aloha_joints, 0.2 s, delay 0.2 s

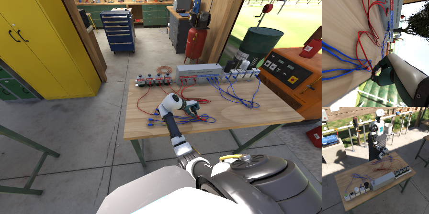R joints 17 3 90 -55 -104 21, 380 -395 73, -57 -43 -70, 61 -80 0, 1, tips 14 36 125, 17 59 127, 7 45 63, -10 42 57, -22 42 51. Torso joints 395. Base. Head -22 48. Camera 70 -33 635, 61 -25 -75, -37 -93 0
[0.293, 0.050, 1.566, -0.965, -1.812, 0.358, 0.01, 0.014, 0.036, 0.125, 0.017, 0.059, 0.127, 0.007, 0.045, 0.063, -0.010, 0.042, 0.057, -0.022, 0.042, 0.051, 0.395, 0.000, 0.000, 0.000, -0.383, 0.838]

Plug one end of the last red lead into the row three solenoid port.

[0.299, 0.050, 1.570, -0.967, -1.819, 0.348, 0.00, 0.017, 0.054, 0.119, 0.019, 0.039, 0.119, 0.007, 0.045, 0.063, -0.011, 0.042, 0.056, -0.021, 0.041, 0.052, 0.395, 0.000, 0.000, 0.000, -0.383, 0.838]
